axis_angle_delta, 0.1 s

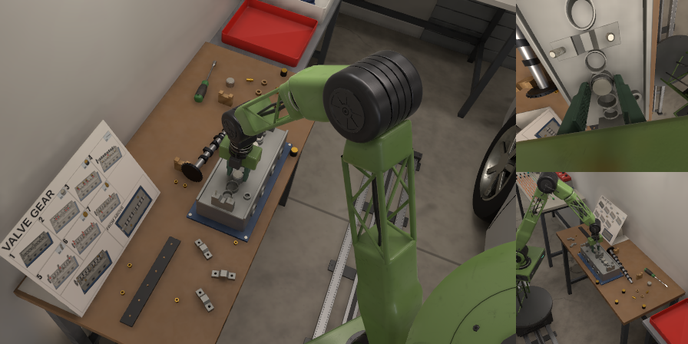R 670 129 101, 0 0 -100, -74 -67 0, 39. Base. Camera -2 523 1205, 48 -33 -81, -44 -89 11

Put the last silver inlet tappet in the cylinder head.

position: 0.0 0.0 0.2; gripper: 4.5
base: 0.0 0.0 0.0
